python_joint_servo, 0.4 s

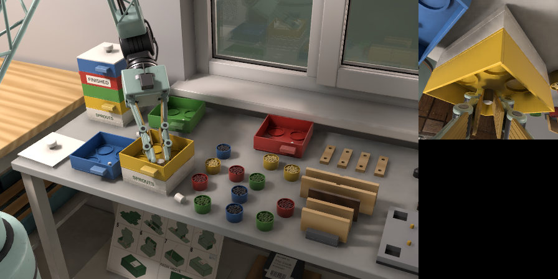R joints -4 47 116 -32 67 168, 510 -135 80, -60 -53 -60, 66 -75 -1, 19. Torso joints 37. Base. Camera -321 -714 739, 76 39 -52, 44 -90 -3
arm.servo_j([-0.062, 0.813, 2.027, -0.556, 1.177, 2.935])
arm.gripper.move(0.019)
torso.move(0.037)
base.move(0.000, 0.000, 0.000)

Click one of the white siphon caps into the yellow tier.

arm.servo_j([-0.061, 0.809, 2.028, -0.552, 1.177, 2.933])
arm.gripper.move(0.000)
